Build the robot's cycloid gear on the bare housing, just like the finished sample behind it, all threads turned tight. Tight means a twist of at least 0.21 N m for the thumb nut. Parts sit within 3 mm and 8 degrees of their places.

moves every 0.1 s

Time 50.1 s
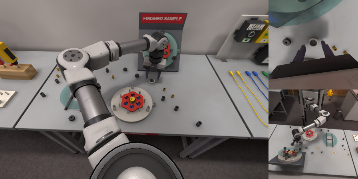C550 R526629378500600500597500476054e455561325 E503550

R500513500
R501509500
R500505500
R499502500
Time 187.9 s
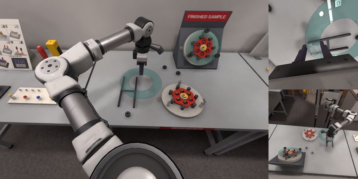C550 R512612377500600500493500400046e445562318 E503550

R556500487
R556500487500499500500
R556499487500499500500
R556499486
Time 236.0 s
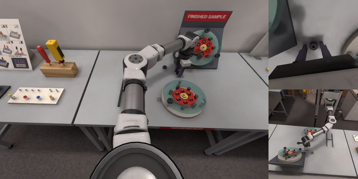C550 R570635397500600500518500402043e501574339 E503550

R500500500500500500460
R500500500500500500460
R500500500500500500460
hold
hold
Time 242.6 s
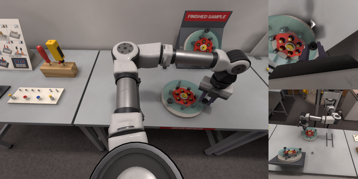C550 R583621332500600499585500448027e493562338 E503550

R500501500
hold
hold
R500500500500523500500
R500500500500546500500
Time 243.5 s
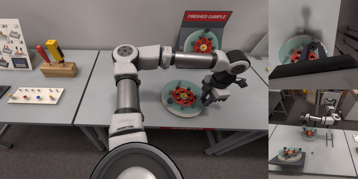C550 R583621332500600500500500400027e493565338 E503550

R501501498500559499500
R501501498500559499500
R501501498499559499500e499511501
R501500497499559499500
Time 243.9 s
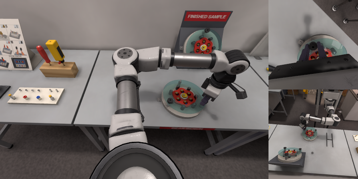C550 R583621333500600500426500433027e493568338 E503550

R500500497499559499500
R500501496500559499500
R500501496500560499500
R499500496499560500500
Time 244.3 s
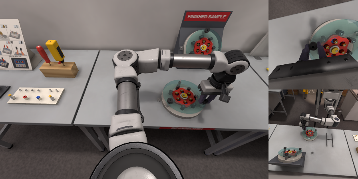C550 R583621333501600500400501509027e493570339 E503550

R499500496499559500500
R498500496499559500500
R498500496499559500500e502507500
R498500496499559500500e501508501
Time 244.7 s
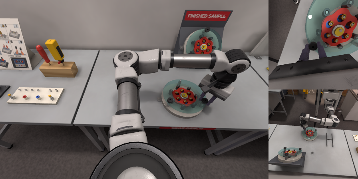C550 R583620333501600500439501579027e494570339 E503550

R497500496499559500500e501508501
R497501497500556500510
R497501497500536501509
R497500498499515501500
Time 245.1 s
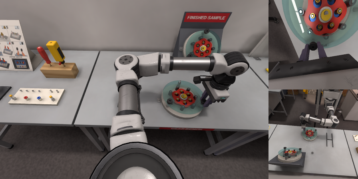C550 R583623332501600500497500600027e494575339 E503550

hold
hold
R498500499
hold
hold
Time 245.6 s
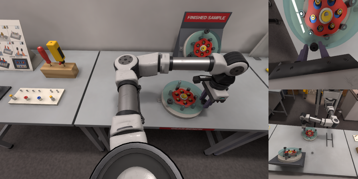C550 R583623332500600499498501600036e494575339 E503550

R500500500
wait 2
R500500500500477500500
R500500500500453501500
R500500500500441501500
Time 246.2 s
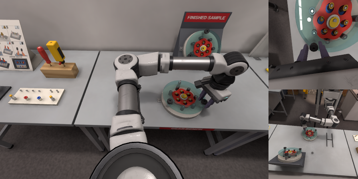C550 R583623332500600499458501591036e494574339 E503550

R501500500500441501500
R500500500500441500500e498501500
R500500500500441500500
R500500500500441500500
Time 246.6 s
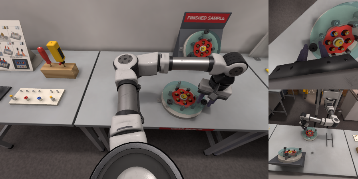C550 R583623332501600499408501540036e493574339 E503550

R500500500500441501500
R500500500500440501500
R500500500500440501500
R500500500500441500500
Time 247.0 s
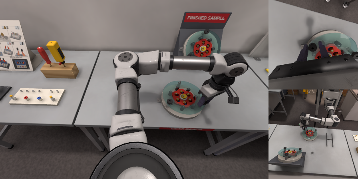C550 R583623332500600500414500449036e494572339 E503550

R500500500500441500500e499500500
R500500500500441500500
R500500500500440500500
R500500500500440501500
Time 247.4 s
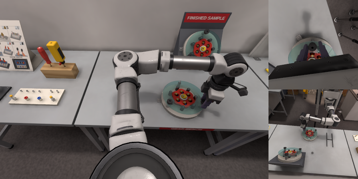C550 R583623332501600500469500405036e493571339 E503550

R500500500499441501500
R500500500500441500500
R500500500500441500500
R500500500500441500500
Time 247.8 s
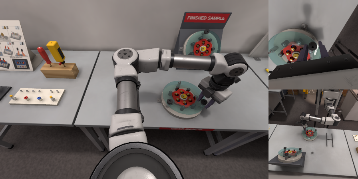C550 R583623332500600500550500413036e493569339 E503550

R500500500500440501500e500498500
R500500500500440501500
R500500500500441501500
R500499501500441501500
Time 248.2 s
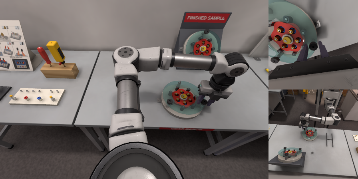C550 R583623332499600500599501489036e493567338 E503550

R500500500500441500500
R500500500500441500500
R500500500500441500500
R500499500500440501500
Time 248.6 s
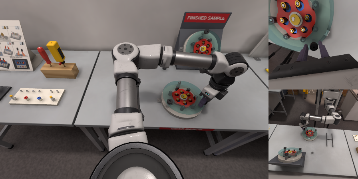C550 R583623332500600500581500558036e493563338 E503550

R500500499499444501500e501495499
R500500500500464500500
R500500500500485500500
hold
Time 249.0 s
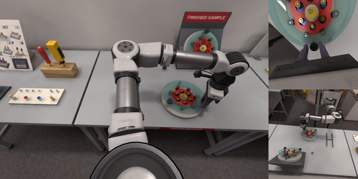C550 R583623332500600499540501592036e493561338 E503550

R501500500500500500464
hold
hold
hold
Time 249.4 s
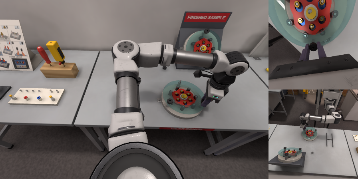C550 R583623332500600500540500592026e493561338 E503550

R499500498
hold
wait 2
R499500498499524500500
R499500498499547500500
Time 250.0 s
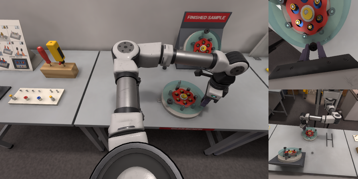C550 R583623332500600500557500582025e493561338 E503550

R499500498500559500500
R499500498500560500500
R499500498500560500500
R499500498500560500500e501510501
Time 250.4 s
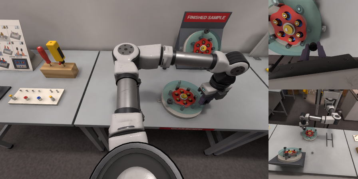C550 R583623332500600500599500513025e493564338 E503550

R499500498500560500500
R499500498499561499500
R499500498499561499500
R499500498499560499500
